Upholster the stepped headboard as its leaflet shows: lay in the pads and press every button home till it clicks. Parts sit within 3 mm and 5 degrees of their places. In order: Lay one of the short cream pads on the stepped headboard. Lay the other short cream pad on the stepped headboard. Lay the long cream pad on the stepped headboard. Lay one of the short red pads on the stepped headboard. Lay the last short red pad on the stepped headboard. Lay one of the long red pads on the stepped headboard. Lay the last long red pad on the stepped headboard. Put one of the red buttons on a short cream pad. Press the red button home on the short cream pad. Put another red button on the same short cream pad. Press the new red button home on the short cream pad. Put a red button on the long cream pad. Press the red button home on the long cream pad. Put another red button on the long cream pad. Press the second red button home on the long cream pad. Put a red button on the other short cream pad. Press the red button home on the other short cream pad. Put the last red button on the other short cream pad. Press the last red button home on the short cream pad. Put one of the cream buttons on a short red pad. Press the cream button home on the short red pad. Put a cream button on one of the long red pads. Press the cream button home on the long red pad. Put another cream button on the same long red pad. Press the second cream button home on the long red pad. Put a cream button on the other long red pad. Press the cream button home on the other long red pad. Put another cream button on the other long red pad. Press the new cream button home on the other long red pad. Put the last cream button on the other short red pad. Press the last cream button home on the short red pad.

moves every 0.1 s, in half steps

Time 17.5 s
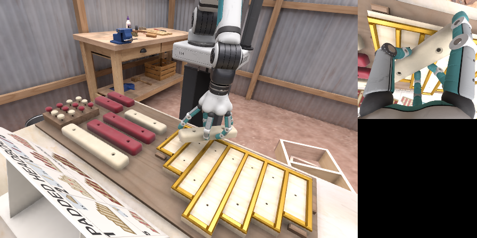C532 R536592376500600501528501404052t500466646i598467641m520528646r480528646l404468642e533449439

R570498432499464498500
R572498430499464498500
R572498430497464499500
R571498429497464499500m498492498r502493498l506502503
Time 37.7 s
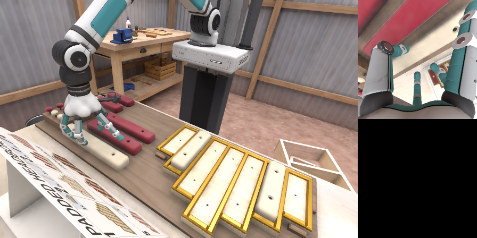C532 R433599372500600500446500416066t500459647i611464631m524533647r476533647l388464630e483475436

R501536502
R501540502
R499532503
R499522503
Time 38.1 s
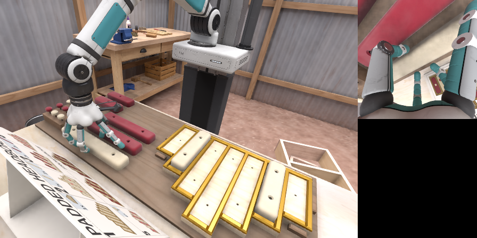C532 R433607372500600500446500416066t500459647i611464631m524533647r476533647l388464630e481480434

R499514503
hold
hold
Rt500502500m498498500r501498500l499500499
Rt500505500m497496500r503496500
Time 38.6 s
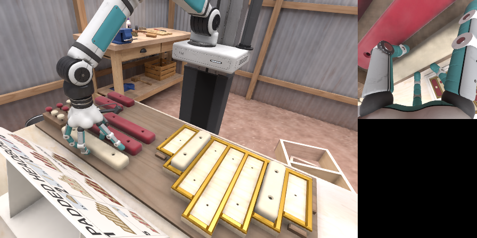C532 R433609372500600500446500416065t500459647i611464631m524533647r476533647l388464630e481481433

Rt500505500m497496500r503496500
Rt500505500m497495500r503496500l498499498
Rt500501500m499499500r501499500l498499498
Rt500504499i500500499m498497499r502497499l499499499
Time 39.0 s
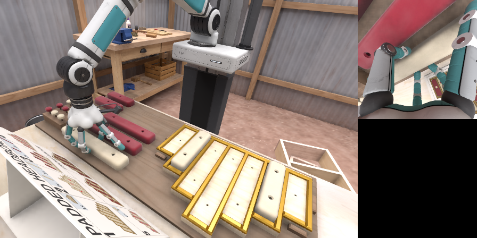C532 R433609372500600500446500416055t500464647i611464631m521529647r479529647l389464631e481481433

Rt500507497i497501502m496495497r504495497l503501502
Rt500509497i495502505m495494497r505494497l506502505
Rt500508497i495502504l506502505
Rt500509497i496501503m496494498r504494498l506502505
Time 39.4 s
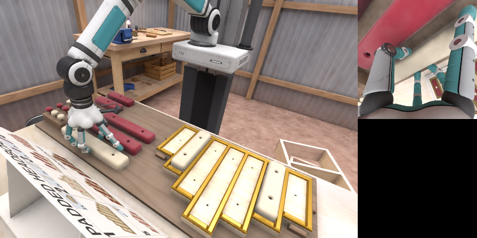C532 R433609372500600500446500416052t500466646i605466636m520528646r480528646l393465635e481481433

Ri496501503l506502505
Ri494502504m496493498l506502504
Ri496501503l505502504
hold
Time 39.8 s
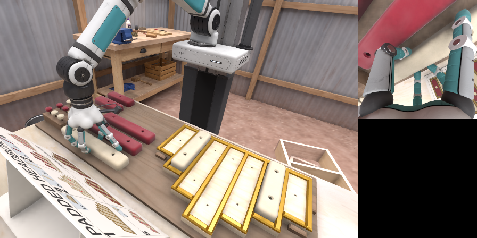C532 R433609372500600500446500416052t500466646i601467639m520528646r480528646l399467639e481481433

Ri497501502r504493498l504501503
Ri499501501l502501501
R499498503
hold
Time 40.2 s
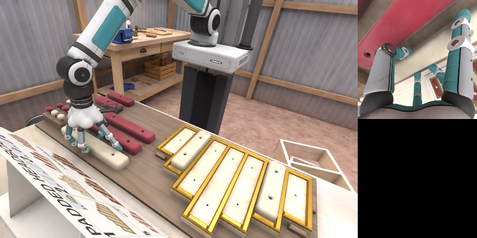C532 R433609372500600500446500416052t500466646i601467639m520528646r481528646l401468640e481481433

hold
R499478503
R501454502
R508436502498496501500
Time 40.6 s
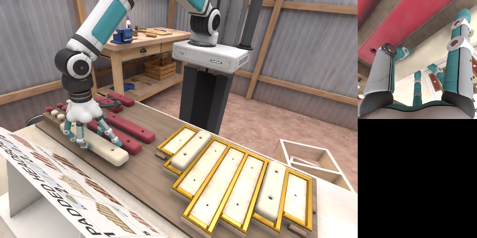C532 R434602372500600500447500415052t500466646i601467639m520528646r481528646l402468641e482478435

R522432500500490500500
R551444494500480500500i498501501m496493497r502493497
R578466488500470500500
R590484485502466499500
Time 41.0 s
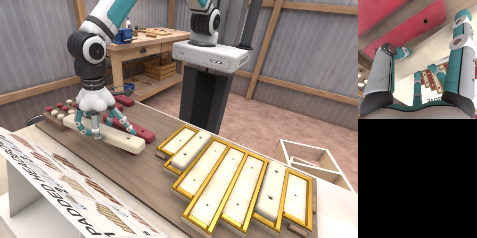C532 R447592370499600500463500407052t500466646i601467639m520528646r480528646l402468641e490467437

R592492484502464499500i495502503m497493498
R590498485499464498500i494502504
R590498485499464498500
R590498485500464500500i494503504
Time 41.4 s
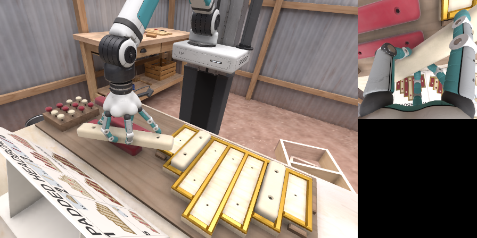C532 R467592365499600500490500401052t500466646i600467639m520528646r480528646l402468641e499462435

R589498484500464500500
R588498482499464498500
R587496480499464498500
R588498482502464499500
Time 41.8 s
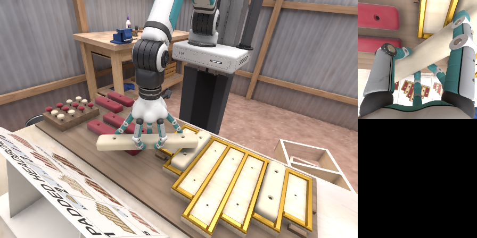C532 R487592361499600500518500402052t500466646i600467640m520528646r480528646l402468641e509460433

R587498480502464499500
R585498477499464498500
R585498477499464498500
R585498477500464500500
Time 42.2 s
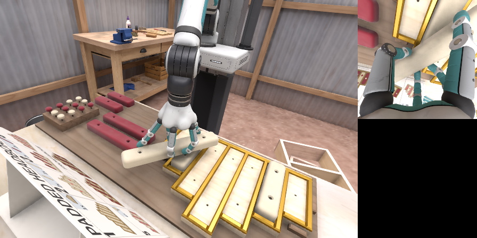C532 R507592355500600500545500411052t500466646i600467640m520528646r480528646l402468641e518460430

R585498474500464500500
R584496472499466498500
R582496472499466498500
R580498473500464500500
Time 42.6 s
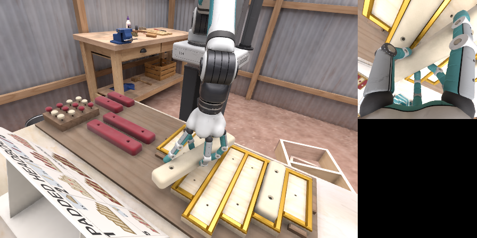C532 R526592349500600500567501426052t500466646i600467640m520528646r480528646l402468641e527463427

R580500473500464500500
R574502474499468498500
R563508479499472498500
R542514485499482498500
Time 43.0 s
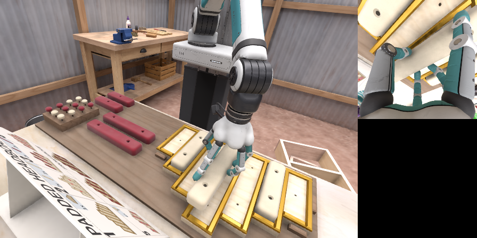C532 R540593344500600500582500442052t500466646i600467640m520528646r480528646l402468641e535467424

R522516493499490498500
R509508499
hold
hold
Ri495502503r502492498
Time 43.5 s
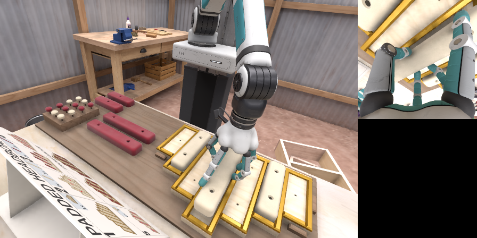C532 R543596342500600500584500446052t500466646i600467640m520528646r480528646l402468641e537469422

R499500503
R499508503
R499514503
R498516501
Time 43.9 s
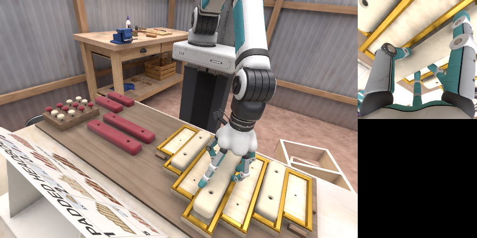C532 R543598342500600500584500446052t500466646i599467640m520528646r480528646l402468641e537471421

R499518503
R499516503
R499514503
R499510503
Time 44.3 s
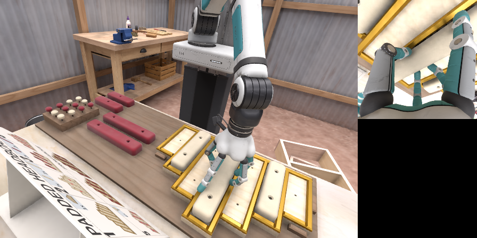C532 R543602342500600500584500446052t500466646i599467640m520528646r480528646l402468641e537473420

R499508503
R499504503
R499502503
R499500503
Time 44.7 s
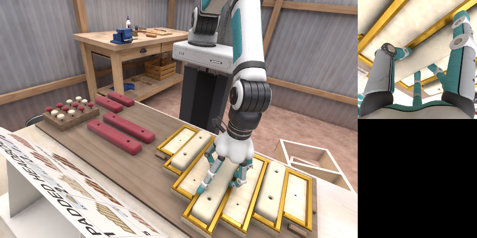C532 R543604342500600500584500446052t500466646i599467640m520528646r480528646l402468641e537474419

Ri494502503
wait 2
Rt500504499i498501502m499496499r501496499l500501500
Rt500499500i500501500m500499500r500499500l499500500
Ri501500500m500501500r500501500
Rm500501500r499501500
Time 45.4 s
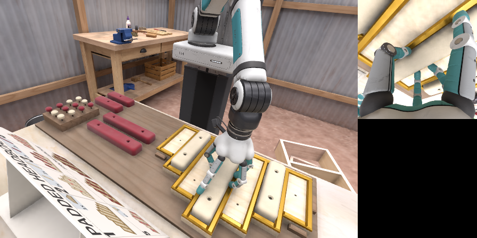C532 R543604342500600500584500446054t500465647i599467640m520529647r480529647l401467640e537474419

Rt500499500m501501500l501501501
Ri501500499r499501500l501500501
Rt500495500i502500499m504504500r496504500l501501501
Rt500495500i507499494r496504500l493498495
Rt500496500i509498493l487496489
